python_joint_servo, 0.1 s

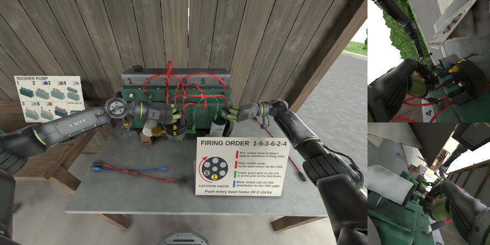R joints 60 39 -42 52 -44 87 13, 607 -208 309, 64 75 -19, -76 65 0, 14, tips 14 32 124, 23 60 125, 6 61 125, -10 43 56, -22 42 51. L joints 80 50 -80 106 -63 27 67, 539 41 353, 80 -48 -37, 53 85 4, 12, tips 15 -32 124, 25 -59 125, 5 -60 125, -10 -43 56, -22 -42 51. Torso joints 401. Base. Head 0 41. Camera 108 -1 677, 75 0 -66, 0 -100 0
right.servo_j([1.050, 0.681, -0.738, 0.905, -0.769, 1.513, 0.222])
right.gripper.move(0.014)
right.move_thumb(0.014, 0.032, 0.124)
right.move_index(0.023, 0.060, 0.125)
right.move_middle(0.006, 0.061, 0.125)
right.move_ring(-0.010, 0.043, 0.056)
right.move_little(-0.022, 0.042, 0.051)
left.servo_j([1.405, 0.867, -1.396, 1.846, -1.101, 0.480, 1.177])
left.gripper.move(0.012)
left.move_thumb(0.015, -0.032, 0.124)
left.move_index(0.025, -0.059, 0.125)
left.move_middle(0.005, -0.060, 0.125)
left.move_ring(-0.010, -0.043, 0.056)
left.move_little(-0.022, -0.042, 0.051)
torso.move(0.401)
base.move(0.000, 0.000, 0.000)
head.move(0.000, 0.720)

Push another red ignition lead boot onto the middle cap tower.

right.servo_j([1.043, 0.681, -0.737, 0.902, -0.769, 1.512, 0.214])
right.gripper.move(0.000)
right.move_thumb(0.017, 0.055, 0.116)
right.move_index(0.021, 0.049, 0.121)
right.move_middle(0.005, 0.051, 0.120)
right.move_little(-0.021, 0.041, 0.051)
left.gripper.move(0.000)
left.move_thumb(0.021, -0.061, 0.112)
left.move_index(0.020, -0.040, 0.117)
left.move_middle(0.005, -0.048, 0.120)
